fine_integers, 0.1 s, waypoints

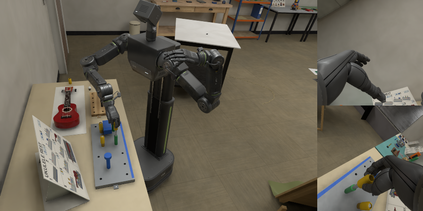R 457 165 999, -3 1 -100, 27 96 0, 16, tips 12 23 104, 22 50 106, 6 52 105, -9 36 47, -18 35 43. L 312 383 1432, 56 -64 -53, -66 4 -75, 81, tips 13 10 103, 18 -89 104, 3 -90 105, -11 -90 102, -24 -88 86. Base. Camera 1039 948 1844, -62 -52 -58, -69 72 9
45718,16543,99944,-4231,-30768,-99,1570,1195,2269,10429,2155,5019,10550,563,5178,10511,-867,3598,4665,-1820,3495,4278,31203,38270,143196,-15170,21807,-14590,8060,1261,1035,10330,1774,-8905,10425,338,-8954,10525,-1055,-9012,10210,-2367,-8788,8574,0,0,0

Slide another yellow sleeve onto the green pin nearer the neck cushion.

45715,16480,99003,-4249,-30836,-16,174,1447,4277,9782,1776,3593,9969,495,4326,10122,-897,3541,4712,-1783,3493,4284,31209,38273,143193,-15199,21899,-14532,8060,1261,1034,10330,1775,-8904,10425,338,-8954,10525,-1056,-9012,10210,-2368,-8788,8574,23,9,0
